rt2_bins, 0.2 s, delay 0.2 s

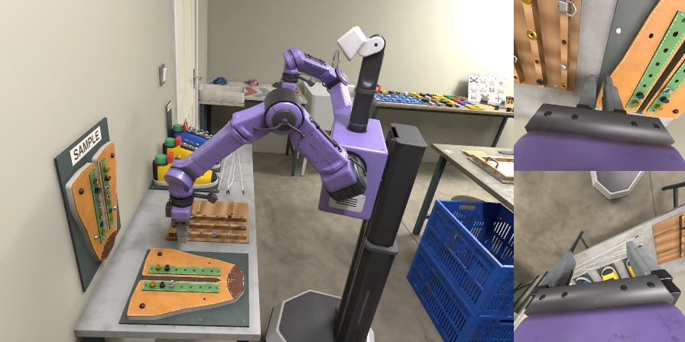R 325 -224 318, 0 0 -100, 0 100 0, 94. L 512 371 56, 0 0 -100, -31 95 0, 17. Base. Camera 140 1113 707, 19 -87 -45, -97 -25 8

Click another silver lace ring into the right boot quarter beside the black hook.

0 128 128 128 128 128 128 0 137 95 128 128 128 51 210 128 128 128
